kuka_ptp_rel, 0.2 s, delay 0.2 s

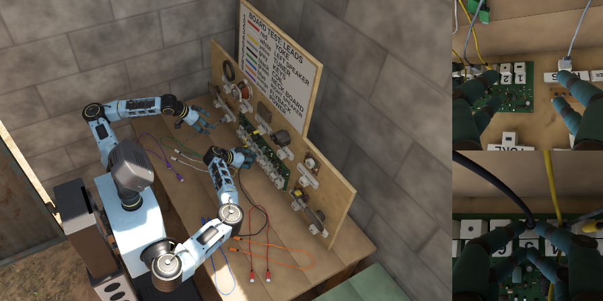R joints 82 -13 -90 67 25 -79 -5, 601 153 80, 85 2 -53, -3 100 0, 8, tips 19 -9 131, 19 15 131, -19 5 131, -19 -7 131. L joints 65 100 -54 125 85 -53 -68, 493 371 156, 71 -13 -70, 17 99 0, 65, tips 19 40 131, 19 -41 131, -19 -41 131, -19 40 131. Torso joints 555. Base. Camera 14 -727 1318, 31 59 -75, 89 -46 0

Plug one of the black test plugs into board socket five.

R: PTP_REL {A1 0.01, A2 -0.20, A3 0.07, A4 -0.70, A5 0.03, A6 0.43, A7 -0.28}
R: GRIP(0.0)
L: GRIP(65.5)
